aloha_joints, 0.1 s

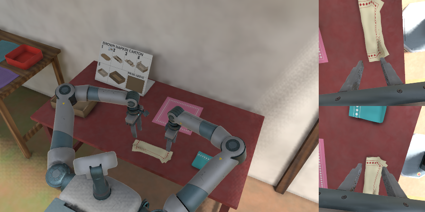R joints 111 27 -104 105 -72 78 -16, 568 -76 901, 0 7 -100, -100 0 0, 59. L joints 109 36 -101 108 106 -82 -19, 567 140 901, 0 -7 -100, -100 -2 0, 50. Torso joints 546. Base. Camera -333 -410 2158, 65 30 -70, 43 -90 2
[1.904, 0.623, -1.766, 1.887, 1.845, -1.424, -0.324, 0.39, 1.934, 0.474, -1.806, 1.831, -1.261, 1.365, -0.275, 0.46, 0.546, 0.000, 0.000, 0.000]

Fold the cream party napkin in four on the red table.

[1.894, 0.606, -1.784, 1.888, 1.828, -1.417, -0.253, 0.39, 1.928, 0.460, -1.823, 1.844, -1.275, 1.354, -0.205, 0.46, 0.546, 0.000, 0.000, 0.000]
